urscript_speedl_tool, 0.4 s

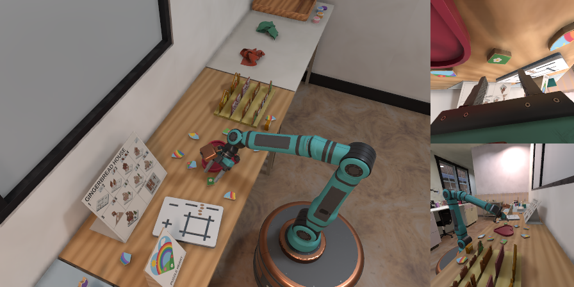R -5 1395 1034, -57 67 -48, 64 0 -76, 66. Base. Camera 1453, 1 75 66, 100 -1 0

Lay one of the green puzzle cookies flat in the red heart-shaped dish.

speedl(in_tool([0.042, 0.001, 0.043, -0.01, 0.00, -0.01]), a=5)
rq_move(103)
set_base([0.000, 0.000, 0.000])
